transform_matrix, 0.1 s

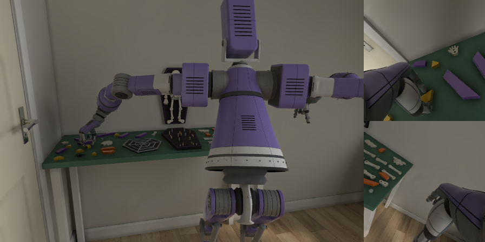R 360 -406 161, 0 0 -100, 98 17 0, 72, tips 15 -12 123, 15 106 124, 6 44 74, -10 40 66. L 269 749 20, 0 0 -100, 64 -77 0, 14, tips 15 -26 124, 15 -67 125, 6 -43 74, -10 -40 66. Base. Camera -942 205 469, 97 3 -25, 4 -100 1
right matrix: -0.175 0.985 0.002 0.360 0.985 0.175 -0.001 -0.406 -0.001 0.001 -1.000 0.161; gripper: 0.072; thumb: 0.015 -0.012 0.123; index: 0.015 0.106 0.124; middle: 0.006 0.044 0.074; ring: -0.010 0.040 0.066
left matrix: 0.766 0.642 0.003 0.269 0.642 -0.766 0.002 0.749 0.003 0.000 -1.000 0.020; gripper: 0.014; thumb: 0.015 -0.026 0.124; index: 0.015 -0.067 0.125; middle: 0.006 -0.043 0.074; ring: -0.010 -0.040 0.066
base: 0.000 0.000 0.000

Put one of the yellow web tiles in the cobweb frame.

right middle: 0.006 0.043 0.075
left matrix: 0.766 0.643 0.004 0.269 0.643 -0.766 0.003 0.749 0.005 0.000 -1.000 0.015; gripper: 0.008; thumb: 0.015 -0.030 0.124; index: 0.015 -0.063 0.125; ring: -0.010 -0.040 0.067
